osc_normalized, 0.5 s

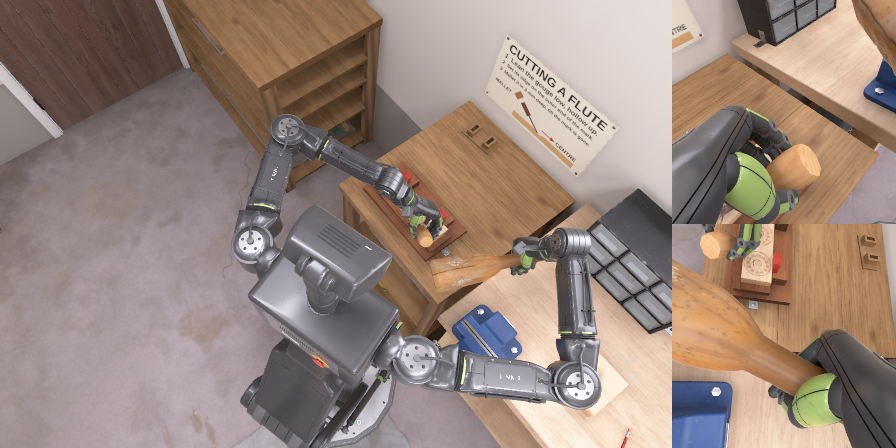R 421 -316 1071, -39 -18 -90, 64 66 -40, 0, tips 14 50 119, 21 46 124, 4 45 123, -12 47 122, -27 48 108. L 409 -63 987, -33 -28 -90, -73 68 5, 32, tips 7 -20 124, 22 -67 125, 4 -68 125, -12 -67 122, -28 -64 110. Base. Camera -173 -203 2278, 33 26 -91, 59 -81 -2

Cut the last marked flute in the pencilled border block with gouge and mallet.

[-0.078, -0.078, 0.093, 0.018, 0.055, 0.098, 1.00, 0.006, -0.007, 0.007, 0.000, 0.000, 0.000, 0.000, 0.000, 0.000, 0.000, 0.000, 0.000, 0.000, 0.000, 0.000, 0.001, -0.002, -0.008, 0.000, 0.000, 0.000, 0.65, 0.000, 0.000, 0.000, 0.000, 0.000, 0.000, 0.000, 0.000, 0.000, 0.000, 0.000, 0.000, 0.000, 0.000, 0.000, 0.000, 0.000, 0.000]
